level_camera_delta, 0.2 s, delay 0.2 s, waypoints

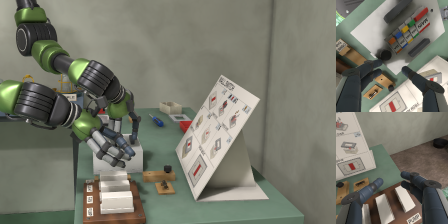R -93 326 985, 80 57 -16, -20 0 -98, 37, tips 0 -28 145, 12 27 146, -12 26 146. L -111 368 1250, 15 96 23, 55 -27 79, 41, tips 0 30 145, 12 -29 147, -12 -29 147. Base. Camera 468, 0 22 98, 100 -2 0

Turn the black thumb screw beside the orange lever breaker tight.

R499499501499500501499t500500500i500500500m500500500 L463500541500500500501t500500500i500500500m500501500 B500499500
